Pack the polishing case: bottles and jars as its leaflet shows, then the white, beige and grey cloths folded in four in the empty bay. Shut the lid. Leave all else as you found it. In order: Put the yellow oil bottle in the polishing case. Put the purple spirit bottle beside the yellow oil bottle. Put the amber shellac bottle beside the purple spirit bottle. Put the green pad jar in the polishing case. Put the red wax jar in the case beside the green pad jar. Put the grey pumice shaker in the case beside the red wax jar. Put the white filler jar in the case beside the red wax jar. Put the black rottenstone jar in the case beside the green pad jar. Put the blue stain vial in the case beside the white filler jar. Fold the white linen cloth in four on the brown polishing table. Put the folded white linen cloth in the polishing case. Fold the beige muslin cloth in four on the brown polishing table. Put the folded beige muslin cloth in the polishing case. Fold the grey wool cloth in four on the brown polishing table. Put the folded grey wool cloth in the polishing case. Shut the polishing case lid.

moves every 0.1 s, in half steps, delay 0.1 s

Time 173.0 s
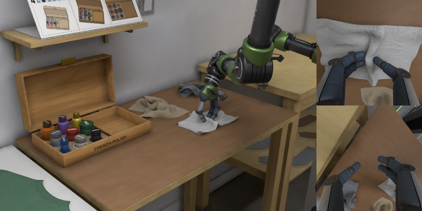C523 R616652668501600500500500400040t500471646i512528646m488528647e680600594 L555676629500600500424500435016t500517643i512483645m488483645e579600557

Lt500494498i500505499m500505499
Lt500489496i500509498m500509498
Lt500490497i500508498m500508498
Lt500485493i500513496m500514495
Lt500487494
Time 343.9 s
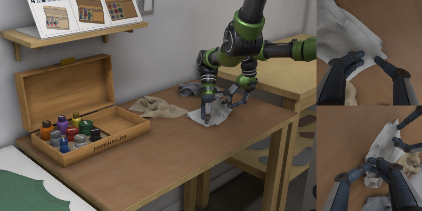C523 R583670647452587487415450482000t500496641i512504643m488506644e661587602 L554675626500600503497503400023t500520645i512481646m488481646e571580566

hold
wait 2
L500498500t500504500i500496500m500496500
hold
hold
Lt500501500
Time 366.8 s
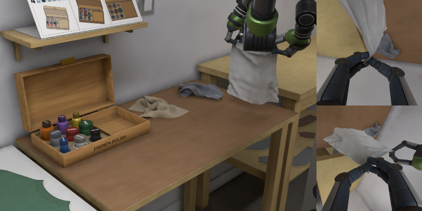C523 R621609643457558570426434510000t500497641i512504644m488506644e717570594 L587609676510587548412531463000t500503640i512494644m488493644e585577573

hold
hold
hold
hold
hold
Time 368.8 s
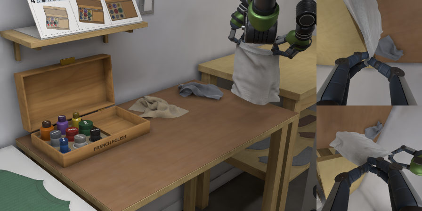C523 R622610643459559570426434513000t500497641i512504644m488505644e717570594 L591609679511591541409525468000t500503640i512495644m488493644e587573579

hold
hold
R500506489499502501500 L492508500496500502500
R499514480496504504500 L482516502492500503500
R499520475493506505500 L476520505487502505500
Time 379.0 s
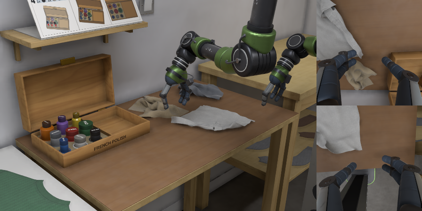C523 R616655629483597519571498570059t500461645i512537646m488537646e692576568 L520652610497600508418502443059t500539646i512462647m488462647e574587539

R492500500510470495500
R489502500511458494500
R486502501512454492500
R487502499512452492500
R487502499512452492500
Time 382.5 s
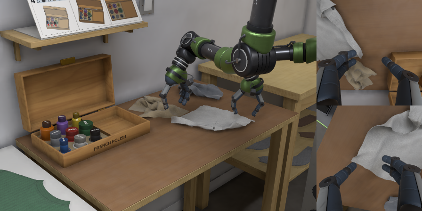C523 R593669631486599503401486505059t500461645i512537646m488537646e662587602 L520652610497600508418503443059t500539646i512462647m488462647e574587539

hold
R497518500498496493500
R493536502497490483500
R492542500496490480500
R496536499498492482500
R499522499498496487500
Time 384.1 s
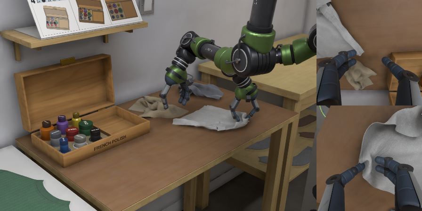C523 R592677631498600500400498500022t500482642i512520644m488521644e651586605 L520652610497600508418503443059t500539646i512462647m488462647e574587539

Rt500497502i500501501m500501501
Rt500493502i500505501m500505501
Rt500488503i500508502m500509502
Rt500487502i500509501m500509501
Rt500488502i500508501m500508501
Rt500489502i500507501m500506501
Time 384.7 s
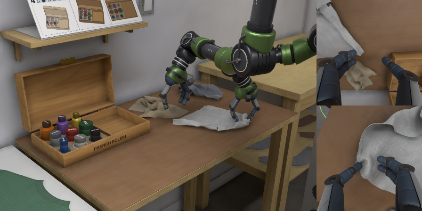C523 R592676631498600500400498500037t500474644i512528646m488528646e651586605 L520652610497600508418503443059t500539646i512462647m488462647e574587539

Rt500491502
Rt500491501
Rt500501500i500498499m500497499
Rt500511498i500491498m500491498
Rt500521494i500484496m500484496
R501504499500500503500t500525492i500481495m500481495
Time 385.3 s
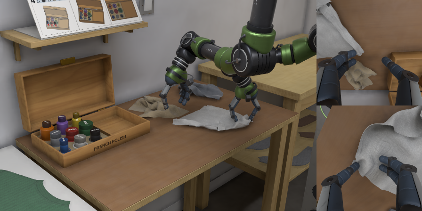C523 R592676631499600500400499500042t500470644i512529646m488528646e651586606 L520652610497600508418503443059t500539646i512462647m488462647e574587539

Rt500516495i500486497m500487497
Rt500504501i500495500m500495500
Rt500497504i500500502m500500502
Rt500495504i500502502m500502502
Rt500495503i500502502m500503502
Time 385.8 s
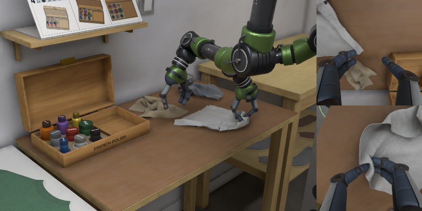C523 R592677631498600500400498500005t500491640i512513643m488512643e651586605 L520652610497600508418503443059t500539646i512462647m488462647e574587539

Rt500492503i500506502m500506502
Rt500487503i500510502m500510502
Rt500486503i500510502m500511502
Rt500487502i500509501m500509501
Rt500489502i500507501m500507501
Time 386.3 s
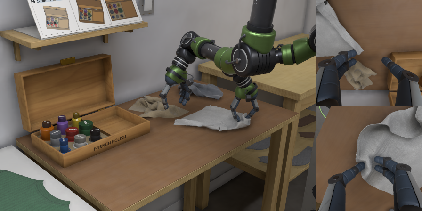C523 R592676631498600500400498500024t500481644i512521646m488521646e651586605 L520652610497600508418503443059t500539646i512462647m488462647e574587539

Rt500490502
Ri500501500m500501500
Rt500501500i500497499m500497499
Rt500513497i500489497m500489497
Rt500523492i500482495m500482495
Rt500524490i500481494m500481494
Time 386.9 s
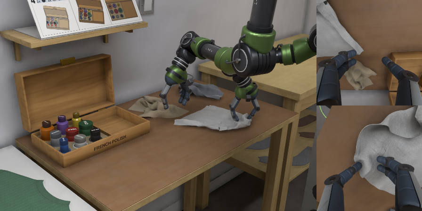C523 R592676631498600500400498500030t500477644i512523646m488523646e651586605 L520652610497600508418503443059t500539646i512462647m488462647e574587539

Rt500514495i500487497m500487497
Rt500501501i500496500m500496500
Rt500497503i500500501m500500501
R503498500t500492504i500504502m500505502
Rt500486506i500510504m500510504
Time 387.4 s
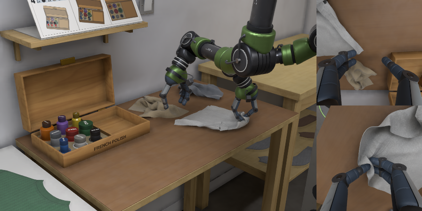C523 R592677631498600500400498500000t500494639i512509643m488509643e651586605 L520652610497600508418503443059t500539646i512462647m488462647e574587539

Rt500486505i500511503m500511503
Ri500508502m500508502
Rt500492502i500505501
Rt500496502i500501501m500501501
Rt500503499i500496499m500495499
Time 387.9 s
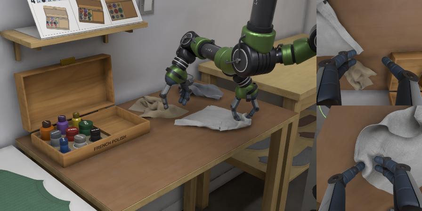C523 R592676631498600500400498500022t500481644i512520646m488520646e651586605 L520652610497600508418503443059t500539646i512462647m488462647e574587539

Rt500511497i500490497m500490497
Rt500516493i500486495m500486495
R501500499t500512496i500490497m500490497
Rt500503500i500496500m500496500
Rt500498502i500500501m500500501
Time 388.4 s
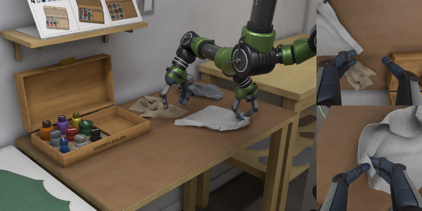C523 R592676632498600500400498500000t500494640i512508643m488508643e651586605 L520652610497600508418502443059t500539646i512462647m488462647e574587539

Rt500497502i500501501m500501501
Rt500499502i500500501m500500501
R501498499t500502500i500498500m500498500
Rt500506498i500495499m500495499
Rt500513494i500489496m500489496
Rt500516491i500487494m500486494
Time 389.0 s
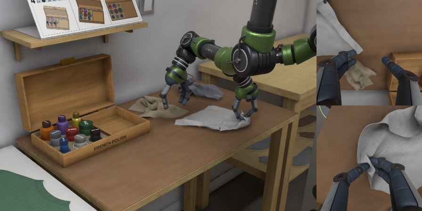C523 R593676631498600500400498500000t500494642i512508644m488508644e651586605 L520652610497600508418503443059t500539646i512462647m488462647e574587539

Rt500520489i500483492m500483492
Rt500520488m500483491
Rt500520488
Ri500483491m500483491
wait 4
R503500500
hold
hold
R503498500502500507500 L515500514499514501500
R503496500502500513500 L526502527497528500500
R504494498502502518500 L538502538496540502500
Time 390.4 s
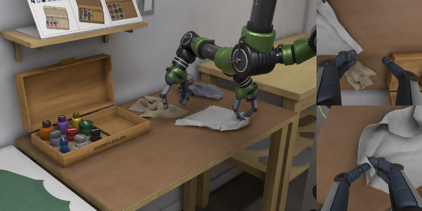C523 R593676632497600501400497500000t500495642i512506644m488506644e652586605 L521652611497600508417502444059t500539646i512462647m488462647e574587539

R504492498504502520500 L541504541494544500500
R504492498504502520500 L540504542496546502500
R504492498504500520500 L540504542497546500500
R501494499504500520500 L538502544497546500500
R503494497504500520500 L540502542496544499500
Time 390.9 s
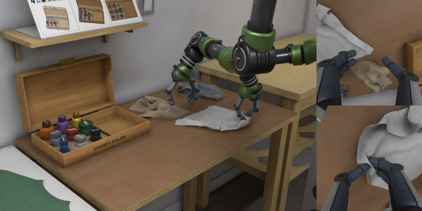C523 R593675632484599503401484501000t500495642i512506644m488506644e661587602 L528653619499600505404500472059t500539646i512462647m488462647e575587541

R501492499504502520500 L540502542496544499500
R504492498504502520500 L538504541497544500500
R504494498504502523500 L538504541497546500500
R504494498504500523500 L541506541497546500500
R504494498504500520500 L541508541497546500500
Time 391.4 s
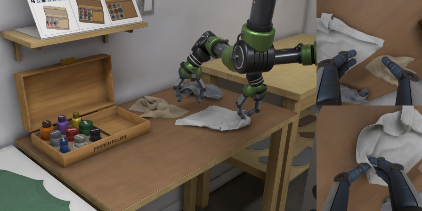C523 R593674632470595505405470501000t500495642i512506644m488506644e669587599 L536654629500600502400500504059t500539646i512462647m488462647e575586544

R501494499504500520500 L544508541497544500500
R501494499503500517500 L545512539497544500500
R501496499503502514500 L548514539499544499500
R501496499502502513500 L548516539500546500500
R503498497500502511500 L550518538501546499500
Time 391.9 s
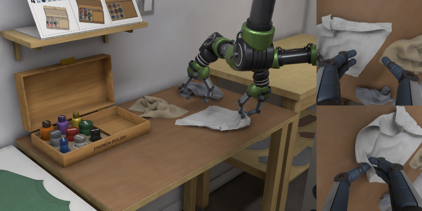C523 R593673632458590507410457500000t500495642i512506644m488506644e676586596 L546656637500600499407501536059t500539646i512462647m488462647e576586547

R503498497500500511500 L551520536501546499500
R501496499502500513500 L551522533501544499500
R501496499502500513500 L549522535500544500500
R503498497503500511500 L551520536500544500500
R503498497503500511500 L551520536499546499500
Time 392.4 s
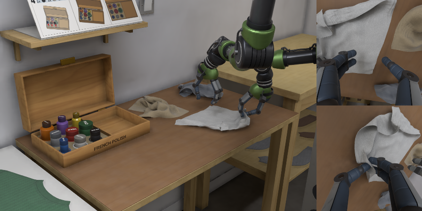C523 R593672632450586508414450500000t500495642i512506644m488506644e680585594 L556661645500600499424501565059t500539646i512462647m488462647e577585551

R501498499502500513500 L552520535500546497500
R501498499502502513500 L549520535500546497500
R501498499500502511500 L549520535501544499500
R501498499502502510500 L548520534501542499500
R501498499502500510500 L544518532501538499500
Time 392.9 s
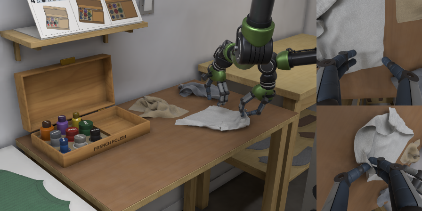C523 R593672632443582510418443500000t500495642i512506644m488506644e683585592 L567666653500600498449502586059t500539646i512462647m488462647e578583557

L530512520501528499500
hold
hold
R500498497
hold
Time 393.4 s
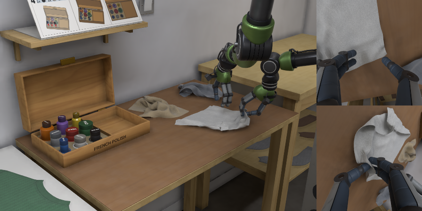C523 R593672632440579510421439500000t500495642i512506644m488506644e685584591 L572668658501600498466502594059t500539646i512462647m488462647e578582561

hold
hold
L501514499
L501530499
L501538499
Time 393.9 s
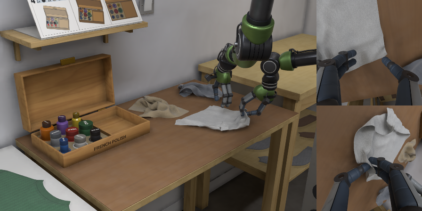C523 R593672632440579510421439500000t500495642i512506644m488506644e685584591 L572669658501600498465502594059t500539646i512462647m488462647e578582561

L501538499500500500500
L501530499
L500524497
L501512499
hold
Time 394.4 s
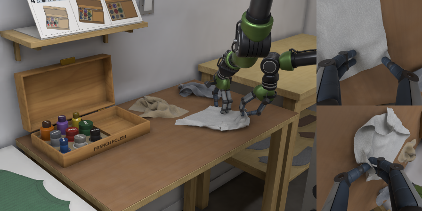C523 R593671632440579510421439500000t500495642i512506644m488506644e685584591 L572676658501600498465502594058t500537646i512462647m488462647e578581565

Lt500502500
L501506496t500503500
Lt500501500
Lt500495500i500504500m500504500
Lt500490499i500507499m500508499
Lt500486498i500510499m500511499
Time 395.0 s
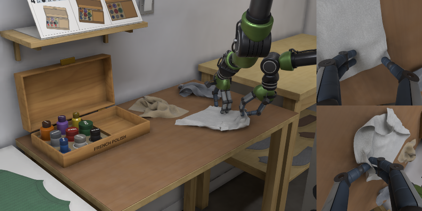C523 R593672632440579510421439500000t500495642i512506644m488506644e685584591 L573676658501600499465501594056t500536645i512464647m488463647e578580565

Lt500489498
Li500506500
Lt500498500m500504500
Lt500501501i500502500m500502500
Lt500504502i500499501m500499501
Lt500508502i500496501m500496501
Lt500510502i500495501m500496501
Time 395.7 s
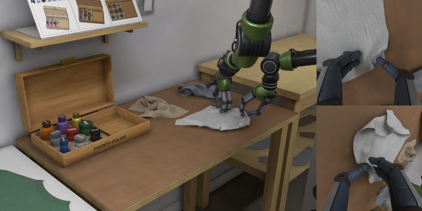C523 R593671632440579510421439500000t500495642i512506644m488506644e685584591 L573676658501600498465502594035t500524644i512472646m488471646e578580566

Lt500510502i500495501m500496501
Lt500510501i500495500m500496500
Lt500510501i500496500
Lt500509501
Lt500499500i500502500m500502500
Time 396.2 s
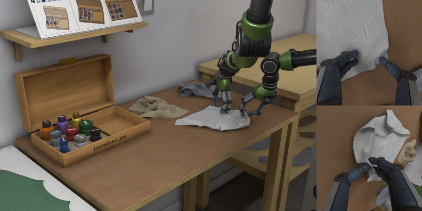C523 R593671631440579510421439500000t500495642i512506644m488506644e685584591 L573676658501600499466502594048t500532645i512467646m488467646e578580565

Lt500490499i500508499m500508499
Lt500481496i500515498m500515498
Lt500477493i500517496m500517496
L500504494t500486496i500512498m500513498
Lt500495499i500505499m500508499
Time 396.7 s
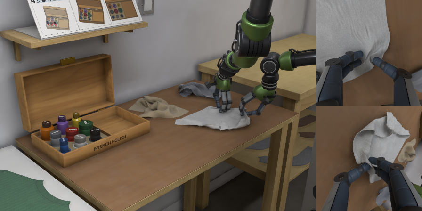C523 R593672632439579510421439500000t500495642i512506644m488506644e685584591 L573677658501600498466502594018t500514640i512481644m488478644e578580566

Lt500507503i500497501m500499501
Lt500515505i500490503m500494502
Lt500516505i500489503m500492503
Lt500512503i500491502m500492502
Lt500509502i500493501m500493501
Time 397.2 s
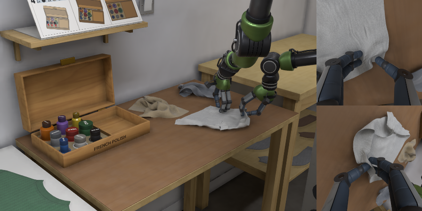C523 R593672632440579510421439500000t500495642i512506644m488506644e685584591 L573676658501600498466502594031t500524644i512475646m488475646e578580566

Lt500508502i500495501
Lt500508502i500496501m500496501
Lt500499500i500501500m500502500
Lt500490497i500509498m500509498
Lt500482494i500515496m500516496
Lt500481494i500516496m500516496
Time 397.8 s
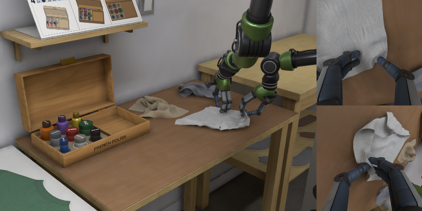C523 R593672632440579510421439500000t500495642i512506644m488506644e685584591 L573676658501600499466502594035t500525644i512473646m488473646e578580566

Lt500490497i500509498m500510498
Lt500499501i500503500m500505500
Lt500504503i500499502m500501501
Lt500505503i500498502m500500501
Lt500507503i500495502m500497502
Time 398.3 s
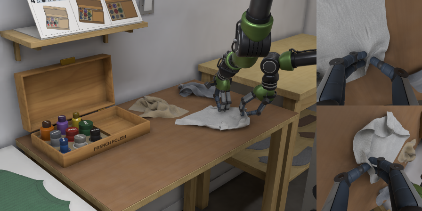C523 R593671632439579510421439500000t500495642i512506644m488506644e685584591 L573677658501600498466502594009t500511641i512486644m488484644e578580566

Lt500510503i500492502m500494502
Lt500511503i500492502m500494502
Lt500510503i500493502m500494502
Lt500509503i500494502m500495502
Lt500501501i500500501m500500501
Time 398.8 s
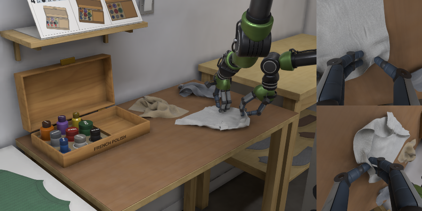C523 R593672631440579510421439500000t500495642i512506644m488506644e685584591 L573676658501600498466502594025t500521644i512479646m488479646e578580566

Lt500494499i500506499m500505499
Lt500489496i500510497m500509497
Lt500489496m500509497
L500502497t500495499i500504499m500505499
Lt500501502i500500501m500502501
Lt500504502i500498501m500500501
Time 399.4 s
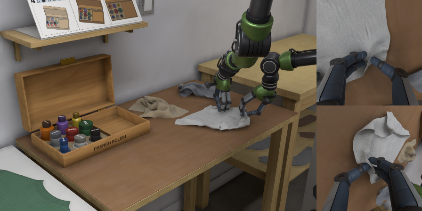C523 R593672632440579510421439500000t500495642i512506644m488506644e685584591 L573677658501600498466502594009t500511642i512487644m488484644e578580566

Lt500503502i500498501
Lt500503501
Lt500504502i500498501m500500501
Lt500502501i500499501m500499501
Lt500495499i500504499m500504499
Lt500488495i500510497m500510497
Lt500488495i500510497m500511497
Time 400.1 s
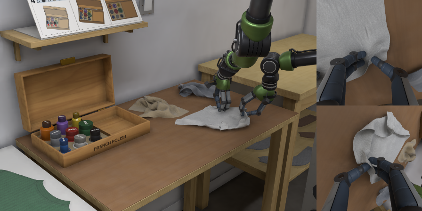C523 R593672632440579510421439500000t500495642i512506644m488506644e685584591 L573676658501600498465502594010t500512643i512486645m488484645e578580566

L500500497t500484492i500513495m500516494
Lt500489495i500510496m500514495
Lt500493497i500507497m500508497
L500498497t500497500i500503500m500506499
Lt500496499i500504499m500507498
Lt500493497i500506498m500509497
Lt500493497
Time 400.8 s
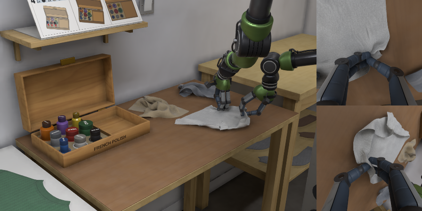C523 R593671632440579510421439500000t500495642i512506644m488506644e685584591 L573676658501600498465502594000t500502640i512495643m488491645e578580565

Lt500486492i500512494m500515493
Lt500483490i500514493m500518492
Lt500483489i500514493m500519491
Lt500483489i500514493
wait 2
R501480496501502501500 L498476496500498500500
R503460491503502503500 L495450493501496501500
R504438487503504503500 L495420490501492501500
R506424484504506504500 L494402489503492500500t500483490
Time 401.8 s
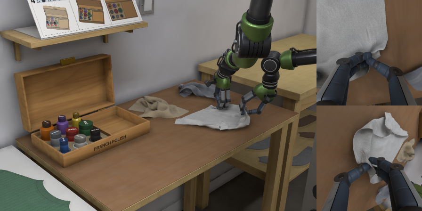C523 R593669631439579511421439500000t500495642i512506644m488506644e686584590 L572673658501600498465502594000t500501640i512498643m488492644e578581563

R508412486506508505500 L498390490503490500500
R511404488506508508500 L500384494501492501500
R517396494507508510500 L508382500501492501500i500513493m500519491
R521390498509510511500 L513382507
R526388502509512511500 L519384509500494500500
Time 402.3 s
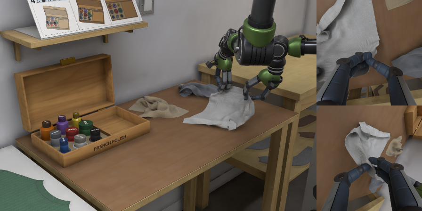C523 R595651629437575517424435502000t500495642i512506644m488506644e695581588 L572651656500600500459500591000t500501640i512498643m488491645e579584555

R528386505510512512500 L523384513
R534388510513512512500 L528386517
R537392513515514514500 L531388523
R539400517513514512500 L532396527500502500500
R540410518513514512500 L534406528500504500500
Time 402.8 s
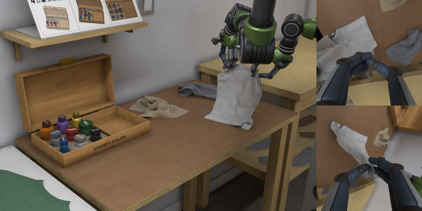C523 R601627631433568529430429502000t500495642i512506644m488506644e706575585 L577627659500600500457500590000t500501640i512498643m488491645e580583558

R536424517513512509500 L529422527500504500500i500514493
R529440513512510508500 L523438522500504500500t500483489
R519462506 L516458515m500520490
R510480501
hold
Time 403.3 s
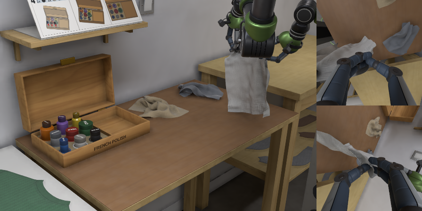C523 R607612636431561539435424502000t500495641i512507644m488506644e713570580 L583612664500600500459500591000t500500640i512498643m488491645e582580565

hold
hold
hold
hold
hold
